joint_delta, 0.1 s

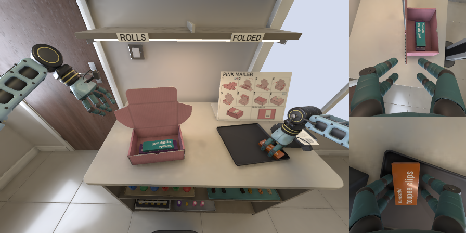R joints 96 75 -109 83 -87 77 71, 468 -483 19, 0 0 -100, -45 89 0, 58, tips 19 -37 131, 19 37 131, -19 37 131, -19 -38 131. L joints 89 57 -67 75 111 -98 31, 535 285 228, 4 -50 -87, -99 -12 2, 39, tips 18 28 131, 19 -28 131, -19 -28 131, -19 28 131. Torso joints 616. Base. Head 0 41. Camera 138 0 524, 75 0 -66, 0 -100 0

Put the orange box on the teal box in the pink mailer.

R500500500500500500500486t500504500i500494500m500494500r500506500 L500500500500500500500499t500499500i500501499m500501500r500500500 B500500500 E501500
